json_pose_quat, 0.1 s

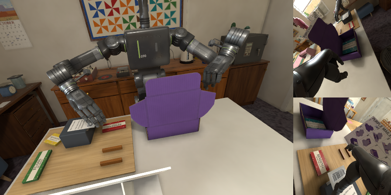R 466 -334 113, -2 9 -100, 77 64 4, 96, tips 15 -35 107, 21 128 108, 4 129 110, -13 129 106, -30 123 86. L 451 210 166, 0 0 -100, -34 94 0, 14, tips 15 -27 125, 15 -67 125, 6 -43 74, -10 -40 66, -21 -39 60. Base. Camera 976 -146 458, -87 9 -49, 16 98 -10
{"right": {"position": [0.466, -0.334, 0.113], "rotation": [0.025, -0.424, -0.905, -0.035], "gripper": 0.096, "thumb": [0.015, -0.035, 0.107], "index": [0.021, 0.128, 0.108], "middle": [0.004, 0.129, 0.110], "ring": [-0.013, 0.129, 0.106], "little": [-0.030, 0.123, 0.086]}, "left": {"position": [0.451, 0.210, 0.166], "rotation": [0.002, -0.175, 0.985, 0.000], "gripper": 0.014, "thumb": [0.015, -0.027, 0.125], "index": [0.015, -0.067, 0.125], "middle": [0.006, -0.043, 0.074], "ring": [-0.010, -0.040, 0.066], "little": [-0.021, -0.039, 0.060]}, "base": [0.000, 0.000, 0.000]}

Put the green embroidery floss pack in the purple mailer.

{"right": {"position": [0.482, -0.388, 0.108], "rotation": [0.032, -0.486, -0.872, -0.040], "middle": [0.004, 0.129, 0.109], "little": [-0.030, 0.124, 0.084]}, "left": {"position": [0.452, 0.210, 0.166], "gripper": 0.013, "middle": [0.007, -0.043, 0.073], "ring": [-0.010, -0.040, 0.065], "little": [-0.021, -0.039, 0.059]}}
